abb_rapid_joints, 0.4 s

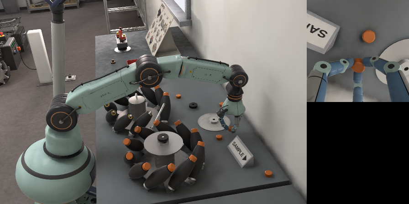R joints 0 51 44 2 75 -95, 647 12 44, -2 3 -100, -9 100 3, 20, tips 0 -17 146, 16 9 145, -16 9 146. Torso joints 169. Base. Camera 273 -1148 895, 3 86 -51, 99 -8 -7
MoveAbsJ [-0.4,51.1,44.4,1.8,74.9,-95.4], vmax, fine, tool0;
g_MoveTo 19.8;
Set_thumb [0.0,-17.2,145.7];
Set_index [15.7,8.7,145.4];
Set_middle [-16.2,9.1,145.7];
Set_torso [169.5];
Set_base [0.0,0.0,0.0];

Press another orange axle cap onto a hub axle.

MoveAbsJ [0.0,39.0,61.9,7.4,77.5,-100.3], vmax, fine, tool0;
g_MoveTo 4.9;
Set_thumb [0.0,-3.8,139.2];
Set_index [-1.6,-0.7,136.1];
Set_middle [1.7,-1.6,135.0];
